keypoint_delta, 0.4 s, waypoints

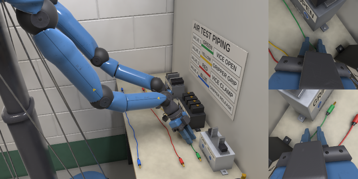R 227 749 799, 51 76 -40, -62 0 -79, 24. L 168 749 1142, 38 76 52, 80 0 -59, 26. Base. Camera 770, -3 51 86, 100 5 0

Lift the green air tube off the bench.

R500502500500500500500500500 L498504500496500503504500497 B500500500
